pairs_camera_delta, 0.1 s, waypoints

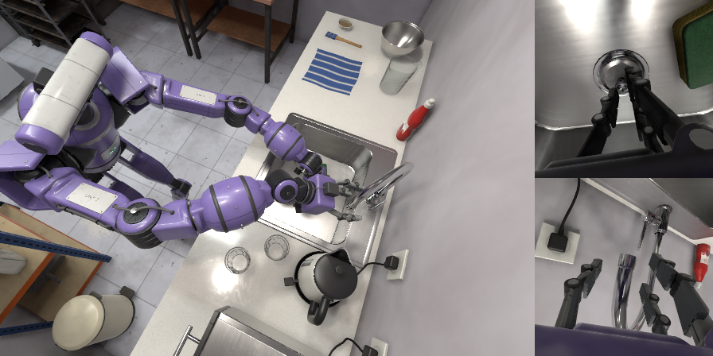R 253 77 736, 87 23 43, 3 -91 42, 70. L 234 66 1144, 29 49 82, 32 -86 40, 18. Camera 1844, 1 -41 -91

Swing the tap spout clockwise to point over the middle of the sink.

R: position x=+4 y=+0 z=-1 rotation rx=+0.0 ry=+0.1 rz=+0.0 grip=-40 | L: position x=+0 y=+6 z=+16 rotation rx=+0.6 ry=+0.0 rz=+0.7 grip=-6
